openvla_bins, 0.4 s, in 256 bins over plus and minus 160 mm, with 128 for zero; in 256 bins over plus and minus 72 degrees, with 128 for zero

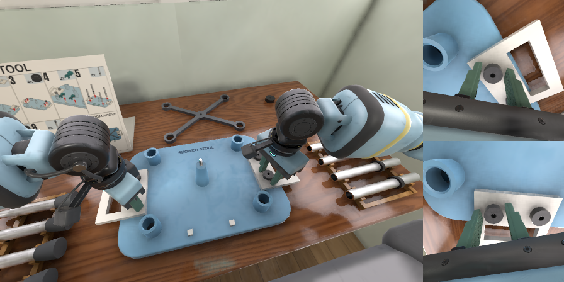R 158 92 455, 1 67 74, -50 -64 58, 36. L -196 148 406, 0 68 73, -85 -39 36, 36. Base. Camera 448, 0 -67 -74

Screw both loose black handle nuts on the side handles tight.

127 128 128 128 68 61 83 127 128 128 127 67 62 83 128 128 128
